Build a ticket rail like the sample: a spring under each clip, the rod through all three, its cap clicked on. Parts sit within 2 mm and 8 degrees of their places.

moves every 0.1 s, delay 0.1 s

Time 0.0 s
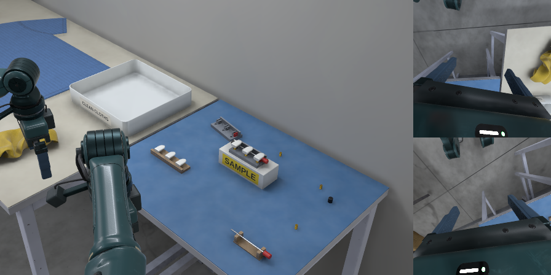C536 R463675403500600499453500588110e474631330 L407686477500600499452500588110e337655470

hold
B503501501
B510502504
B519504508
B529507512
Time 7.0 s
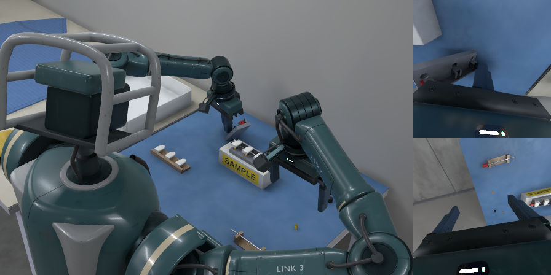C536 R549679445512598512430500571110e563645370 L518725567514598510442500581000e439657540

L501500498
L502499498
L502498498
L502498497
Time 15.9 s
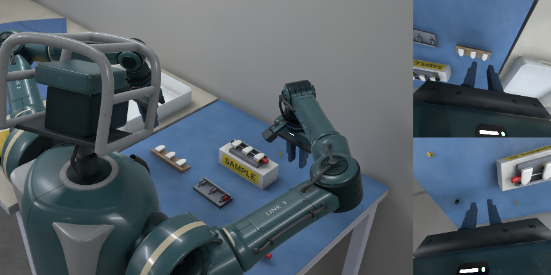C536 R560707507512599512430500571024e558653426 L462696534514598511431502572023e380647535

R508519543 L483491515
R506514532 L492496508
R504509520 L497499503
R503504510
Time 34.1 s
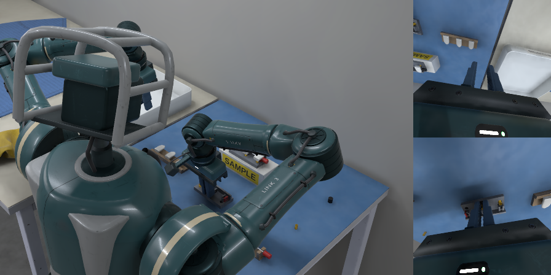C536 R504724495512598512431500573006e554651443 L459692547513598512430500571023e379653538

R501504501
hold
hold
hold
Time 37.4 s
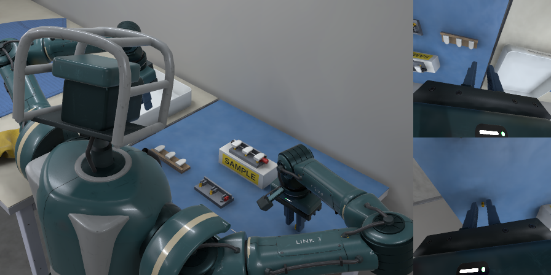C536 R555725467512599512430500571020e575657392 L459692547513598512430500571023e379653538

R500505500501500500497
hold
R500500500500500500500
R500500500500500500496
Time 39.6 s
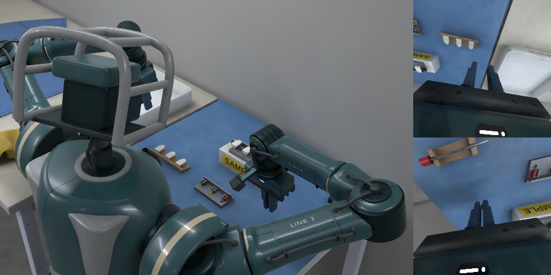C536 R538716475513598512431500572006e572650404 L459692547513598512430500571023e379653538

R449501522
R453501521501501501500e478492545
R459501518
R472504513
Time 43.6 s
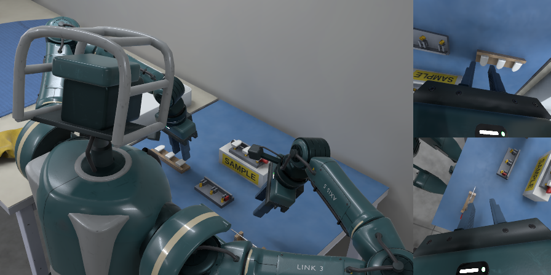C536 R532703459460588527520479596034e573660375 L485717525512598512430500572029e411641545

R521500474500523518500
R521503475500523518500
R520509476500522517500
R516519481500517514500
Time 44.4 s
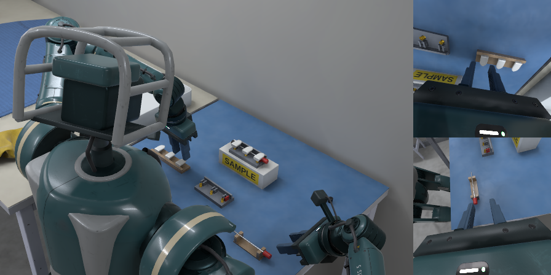C536 R545714442449567553571499570034e556673340 L485716525512598513430500572029e411641545

R501504499
hold
hold
L499506500499499500497
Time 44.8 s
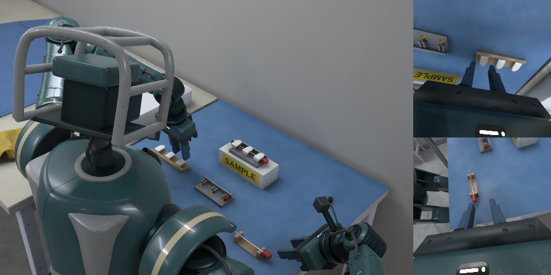C536 R546716441449567554572500569034e555673339 L485716525512598513430500572029e411641545

L498511501499498500500
L498514501500497500500
L498514500
L499512500
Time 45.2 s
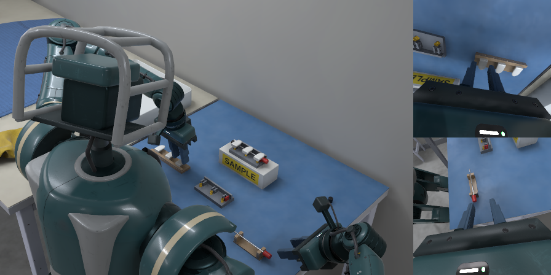C536 R546716441449567554572500569034e555673340 L484721525512599512428500570026e412643546

L500509500
L500506500
L500502500
hold
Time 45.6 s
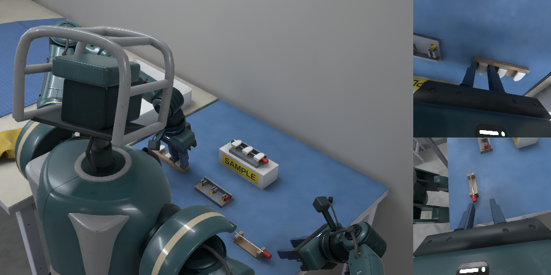C536 R546716441449567554572500569034e555673340 L484724525512599512428500570026e413644547

R500500500 L500501500500499500473
hold
L500501500500500500500
hold
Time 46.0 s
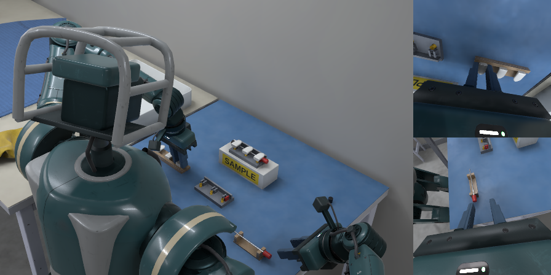C536 R546716441449567554572500569034e555673340 L484724525512598513428500569018e413644547

hold
hold
L499492501
L501484499
L508481491
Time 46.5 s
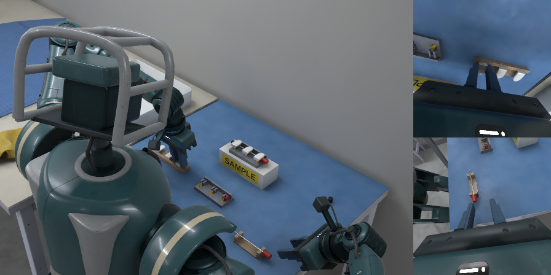C536 R546716441449567554572500569034e555673339 L484723525512599512428500569017e412644547

L516485481500501500500
L526491469
L533497459500502500500
L537500455
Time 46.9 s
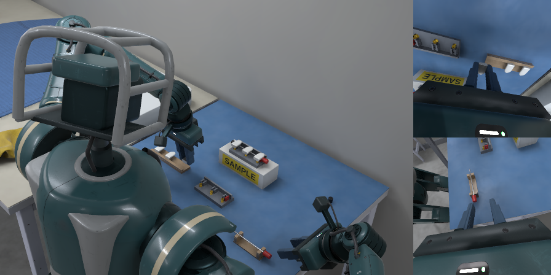C536 R546716441449567554572500569034e555673340 L491717518512598513428500570017e421639545

L538500454499502499500e557490480
L535500457499502499500e551493477
L531500461e544497477
L523503472500501500500e532500483
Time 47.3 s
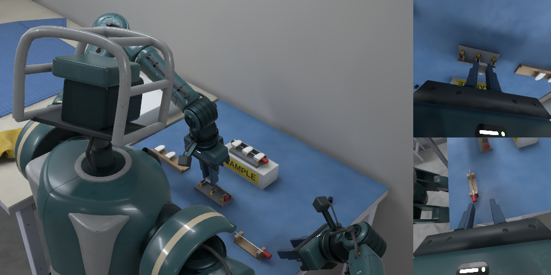C536 R546716441449567554572500569034e555673340 L506717498512598512430500572017e446635536

L514504483e520502490
L506503493e508502497
Le501500500
hold
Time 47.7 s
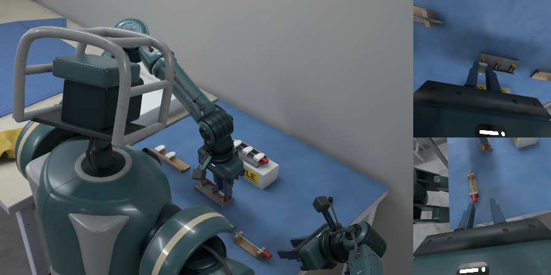C536 R546716441449567554572500569034e555673339 L513718490512598512431500572017e456636531

hold
hold
L500504502500499500500
L499508503500498500500
L499508502
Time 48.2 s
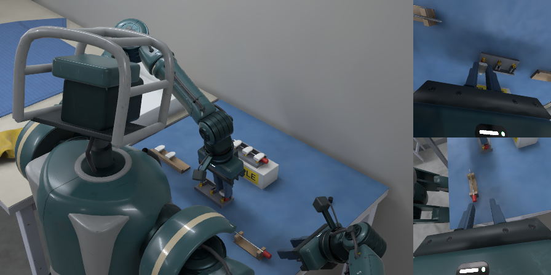C536 R546716441449567554572500569034e555673339 L513719490512598512430500572017e456636531

L499506501
L499503501
L499502501
L499503500
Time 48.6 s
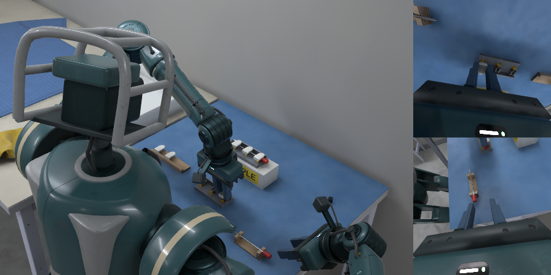C536 R546716441449567554572500569034e555673339 L513721491512598512430500571017e457637532

L500505500
L500504500
hold
hold
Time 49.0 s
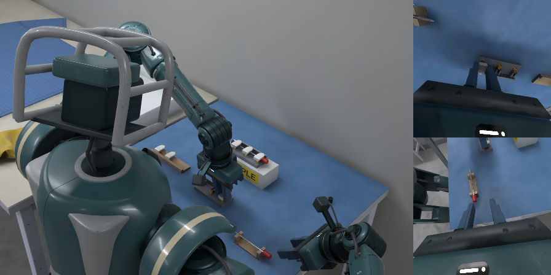C536 R546716441449567554572500569034e555673339 L513723491512598512430500571017e457638532

L500500500500499500511
hold
hold
hold
L500498500
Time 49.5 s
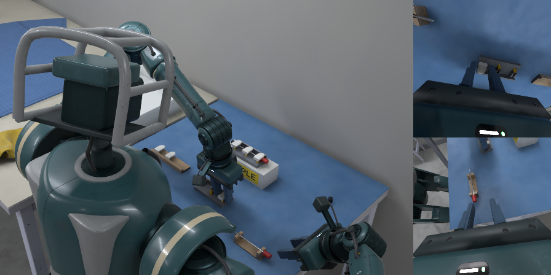C536 R546716441449567554572500569034e555673339 L513723491512598512429500570028e457638532

L500490500
L498483503
L487485516e476492510
L473492531e460495518
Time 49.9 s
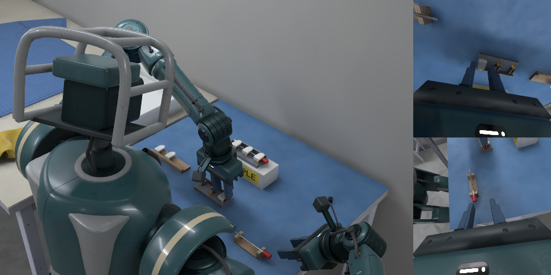C536 R546716441449567554572500569034e555673339 L512719491512598512429500570028e455636532

L463496542e446501524
L460498547e438507524
L458500549500499500500e434512520
L458500549e433514514
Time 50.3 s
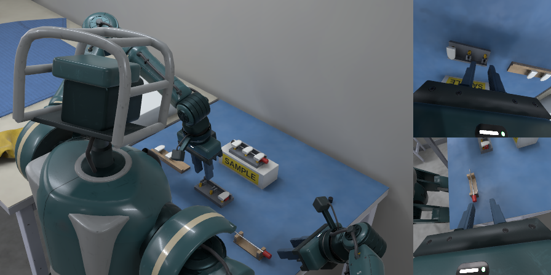C536 R546716441449567554572500569034e555673339 L498716508513598512429501571028e433636541

L460500546
L464500543501499501500
L472500533
L482500521
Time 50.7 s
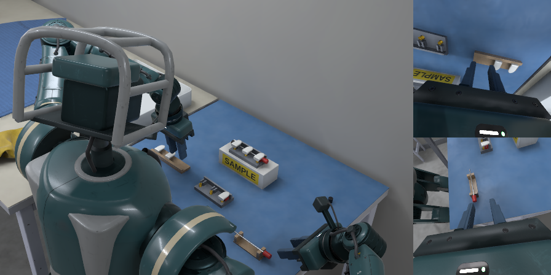C536 R546716441449567554572500569034e555673339 L481716528513598512428501570028e405644546

L492500510
hold
L500500501
hold
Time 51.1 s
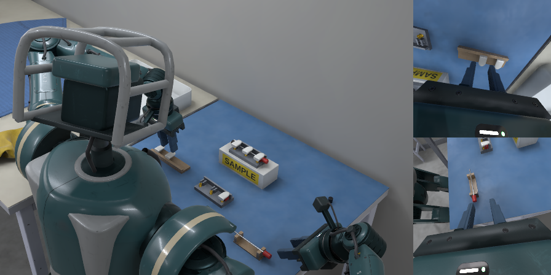C536 R546716441449567554572500569034e555673339 L476716533512598512428500569028e398648545

L500501500
L500506500
L500511500
L500514500e501510504
L500514500e501512504
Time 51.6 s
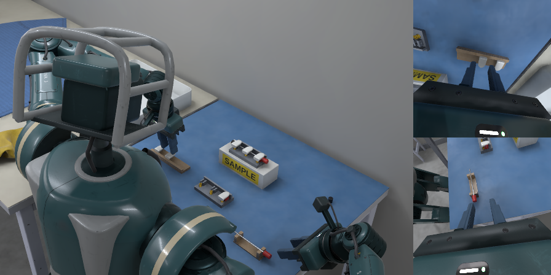C536 R546716441449567554572500569034e555673339 L476719533512598513428500569028e399649546

L500512500
L501509500
L500506500
hold
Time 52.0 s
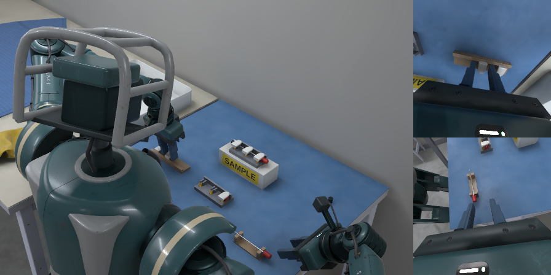C536 R546716441449567554572500569034e555673339 L476724533512599513428500569028e400652547

L500501500
L500501500500500500472
hold
hold
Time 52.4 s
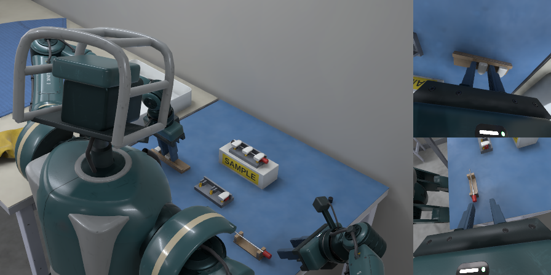C536 R546716441449567554572500569034e555673339 L476724533512598513428500569023e400652547

hold
hold
hold
L500492501
L501484499
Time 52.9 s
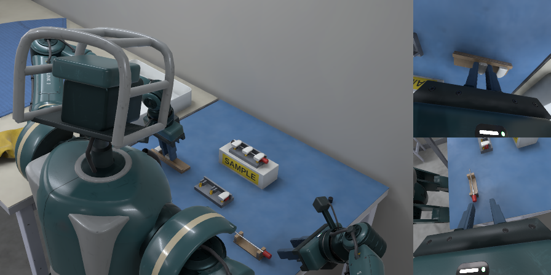C536 R546716441449567554572500569034e555673339 L476724533512598513428500569017e400652547

L507481491
L515484482
L526490469e539481501
L534497459500501500500e555478498
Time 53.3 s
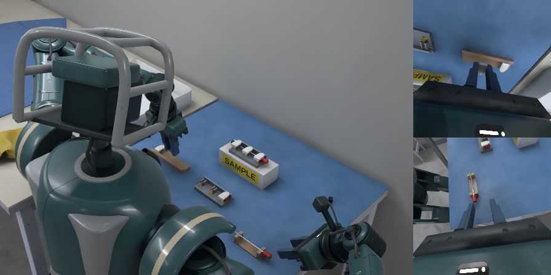C536 R546716441449567554572500569034e555673339 L479717529512598513428500569017e404648547

L537500454e561480494
L538500454499501499500e561485489
L536500456e557489485
L532501461e550493483
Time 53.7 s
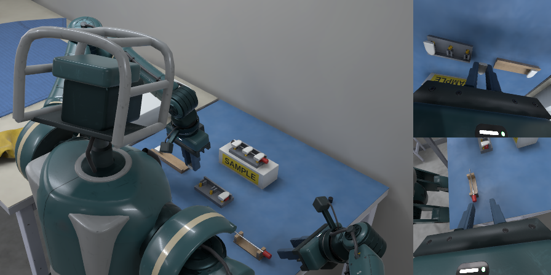C536 R546716441449567554572500569034e555673340 L495716511512598513429499570017e429640544

L523503471e536497487
L514505483499501500500e522500492
L506504493e509501497
hold
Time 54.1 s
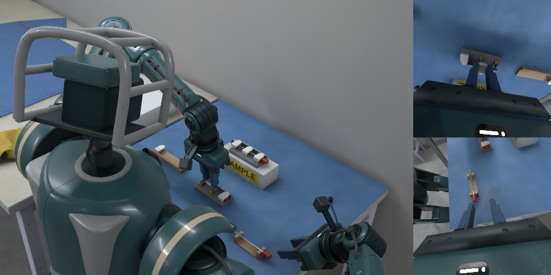C536 R546716441449567554572500569034e555673339 L505717498512598512429500571017e446638538

hold
hold
L501504501
L501508501
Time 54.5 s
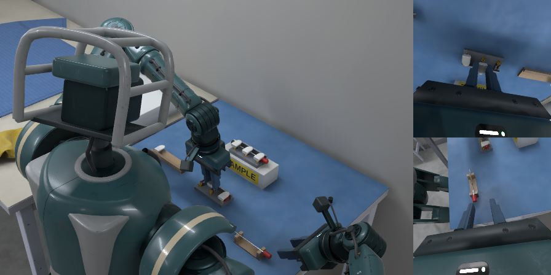C536 R546716441449567554572500569034e555673339 L506718498512599512429500571017e446638538

L500508501
L499506500
L499503500
L499501501
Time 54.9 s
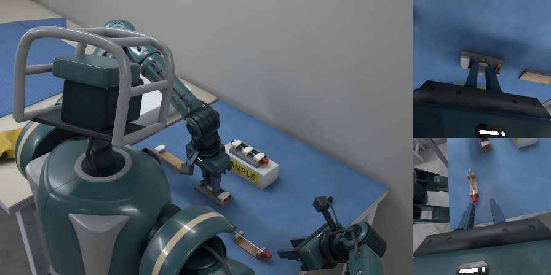C536 R546716441449567554572500569034e555673339 L506721498512599512429500571017e447640538

L500503501
L500505500
L500504500
hold
